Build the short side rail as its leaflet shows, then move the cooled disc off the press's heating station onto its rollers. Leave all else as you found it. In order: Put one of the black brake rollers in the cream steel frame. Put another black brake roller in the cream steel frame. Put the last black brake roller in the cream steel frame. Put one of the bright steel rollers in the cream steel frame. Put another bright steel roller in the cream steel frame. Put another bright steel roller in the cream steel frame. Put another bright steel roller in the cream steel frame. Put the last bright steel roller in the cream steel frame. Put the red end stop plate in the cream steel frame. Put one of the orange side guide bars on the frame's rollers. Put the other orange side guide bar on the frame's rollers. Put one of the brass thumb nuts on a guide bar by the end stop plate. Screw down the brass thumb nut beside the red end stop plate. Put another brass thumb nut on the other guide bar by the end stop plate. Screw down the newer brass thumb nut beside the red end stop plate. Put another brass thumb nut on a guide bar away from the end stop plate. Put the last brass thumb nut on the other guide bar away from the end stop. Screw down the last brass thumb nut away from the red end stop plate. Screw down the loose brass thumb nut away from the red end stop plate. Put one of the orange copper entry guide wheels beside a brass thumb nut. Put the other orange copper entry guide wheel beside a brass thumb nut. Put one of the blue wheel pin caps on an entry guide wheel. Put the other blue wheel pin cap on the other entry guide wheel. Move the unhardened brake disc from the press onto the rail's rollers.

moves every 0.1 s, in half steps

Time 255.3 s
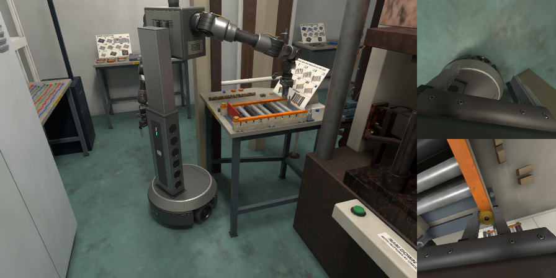C529 R625655671500600499489501599028e589565629 L368750731500600500556500583110e376621752

R498498515503508499500
hold
hold
R499500502500500500500
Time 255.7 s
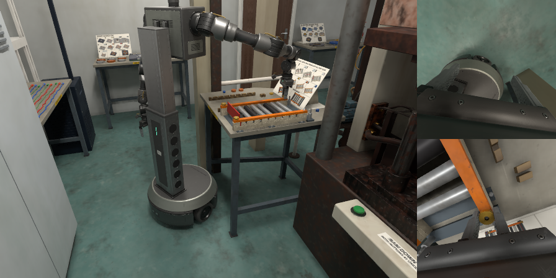C529 R625655671500600499492501600028e589565629 L368750731500600500556500583110e376621752

hold
hold
R500500504
R500500500
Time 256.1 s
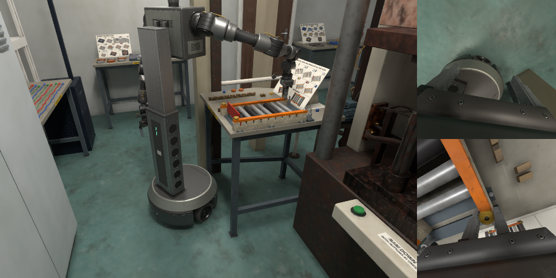C529 R625655671500600499491501600028e589565629 L368750731500600500556500583110e376621752

hold
hold
hold
R498498508503454499510
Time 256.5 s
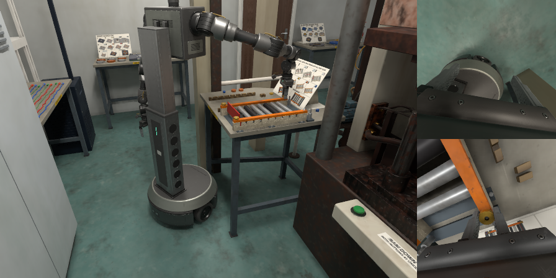C529 R625655671500600499488501599028e589565629 L368750731500600500556500583110e376621752

R499498513503408499506
R498498515502386501500
R497498514502382501500
R498498517502382501500
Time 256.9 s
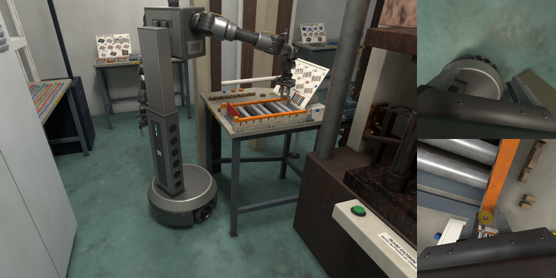C529 R625655671500600500421500562036e589563629 L368750731500600500557500582110e376621752

R498498512500380500500
R497498510502382501500e506478506 L498500499
R497498505502382501500 L498500499
R497498501500382500500
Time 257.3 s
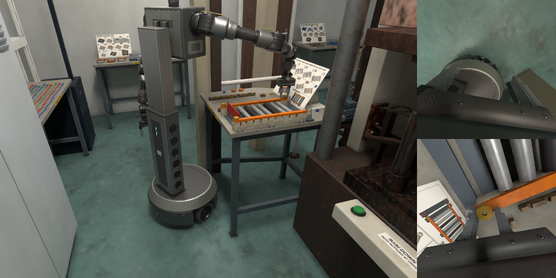C529 R625655673500600500402500482034e591559631 L368750731500600500556500583110e376621752

R498500499500382500500
R501500498501382498500 L502500501
R499500497500384500500
R501500498500386500500
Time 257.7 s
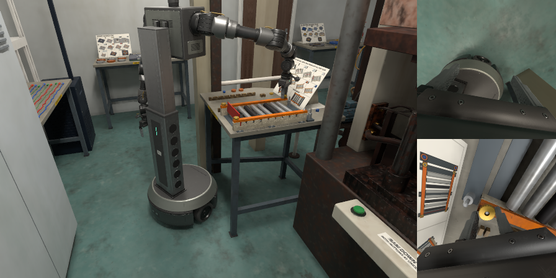C529 R624655672500600500447500415035e591556631 L368750731500600500556500583110e376621752

R503500499500384500500e503476506
R503498502501382498500
R504498505501384498500
R502500508500384500500
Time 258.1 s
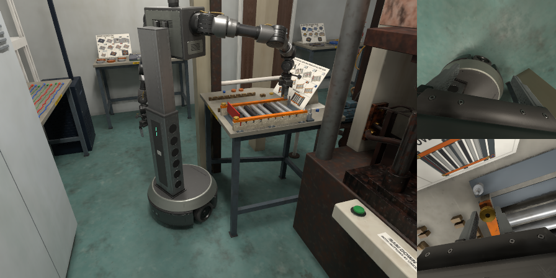C529 R624655671500600500528500404035e592552632 L368750731500600500557500583110e376621752

R501500510500384500500
R501498510502384501500
R500498512503396499464
R499498511503474499500e503490506 L497500501
